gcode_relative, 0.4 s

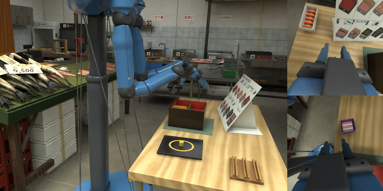R 354 104 972, -3 70 -71, 100 4 0, 42. L 583 266 988, 70 -19 -69, -26 -97 0, 42. Base. Camera 294 -1462 1345, -8 96 -25, 100 9 2

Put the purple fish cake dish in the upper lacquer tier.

M100 (base) -0.6 92.1 -11.5
